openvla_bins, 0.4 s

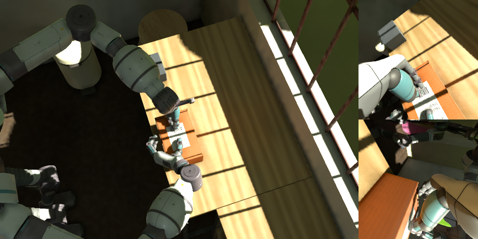R -52 93 1899, 6 -67 74, -100 1 9, 81, tips 22 7 153, 30 108 155, 6 108 154. L -17 18 1924, 18 75 64, 23 60 -77, 0, tips 19 -46 152, 30 -59 152, 6 -60 151. Base. Camera 2644, -3 -39 -92

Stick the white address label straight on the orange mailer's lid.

123 115 133 128 128 128 140 127 128 128 128 128 128 128 128 128 128 128 128 128 128 128 0 128 128 128 128 128 128 128 128 128 128 128 128
